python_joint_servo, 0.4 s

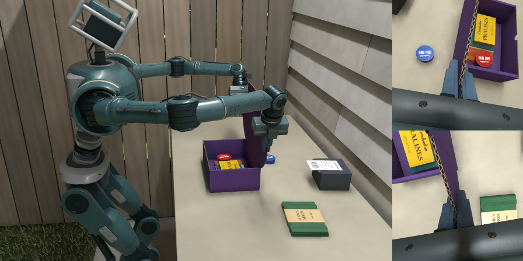R joints 100 38 -101 63 -65 82 -66, 586 -234 1001, 1 30 -95, 100 0 1, 3. L joints 85 37 -84 63 129 -71 -71, 588 130 999, 0 -73 -68, -100 0 0, 3. Torso joints 384. Base. Camera 261 -1345 1547, 7 92 -39, 100 -9 -1
right.servo_j([1.742, 0.658, -1.756, 1.102, -1.141, 1.432, -1.159])
right.gripper.move(0.003)
left.servo_j([1.484, 0.639, -1.472, 1.102, 2.253, -1.246, -1.239])
left.gripper.move(0.003)
torso.move(0.384)
base.move(0.000, 0.000, 0.000)

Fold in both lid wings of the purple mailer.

right.servo_j([1.755, 0.713, -1.770, 1.211, -1.164, 1.363, -0.986])
right.gripper.move(0.000)
left.servo_j([1.493, 0.725, -1.507, 1.277, 2.201, -1.084, -1.072])
left.gripper.move(0.000)
torso.move(0.387)
